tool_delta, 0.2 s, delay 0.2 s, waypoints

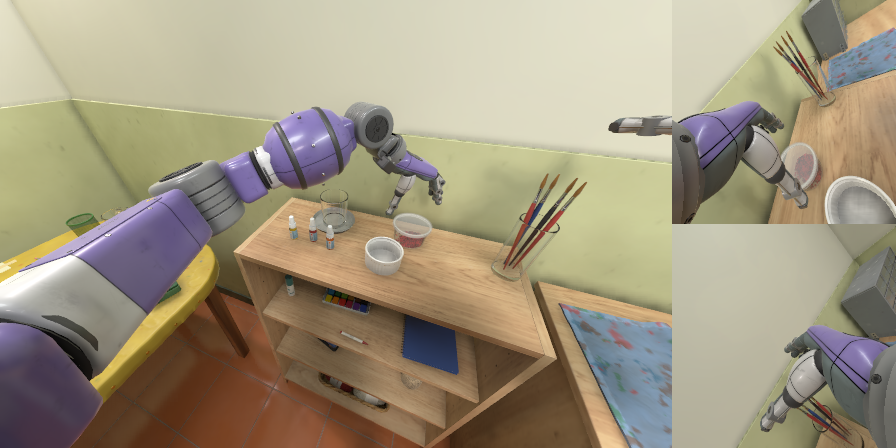R 375 63 262, -7 14 99, 100 -2 7, 96, tips 15 -12 123, 21 106 124, 4 106 125, -13 107 122. L 180 280 437, 12 99 10, -96 13 -23, 96, tips 15 13 123, 21 -105 125, 4 -108 125, -13 -107 122. Camera 1367, 0 61 79, 100 0 0

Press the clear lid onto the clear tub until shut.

R500500500 L528532445517487501500t500500500i500499500m500501500r500501500
